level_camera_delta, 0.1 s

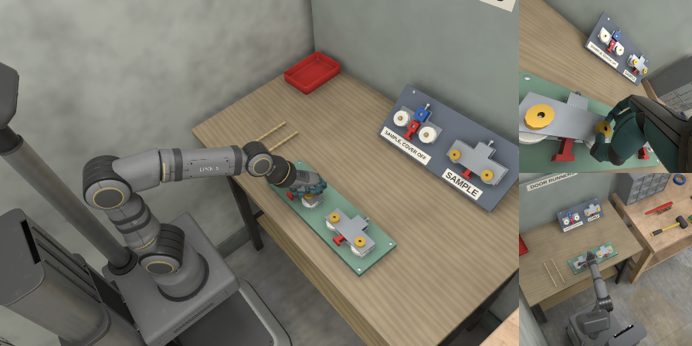R -18 848 595, -1 100 0, 100 1 8, 10, tips 14 23 91, 14 56 91, 6 37 54. Base. Camera 891, -13 77 62, 99 17 0

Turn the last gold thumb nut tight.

R499503500500562500490t502520489i504481489m500501500 B500500500
